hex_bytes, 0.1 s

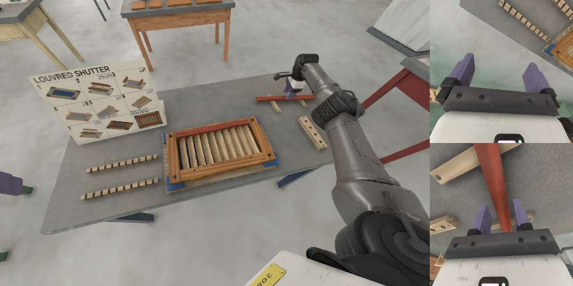R 409 550 635, 0 100 0, -5 0 100, 43. L -457 298 43, 0 100 0, 84 0 55, 94. Base. Head -33 60. Camera 588, 0 87 50, 100 0 0

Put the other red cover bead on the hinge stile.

7FF7F58418008008008AB800800800800800800000800800800800800
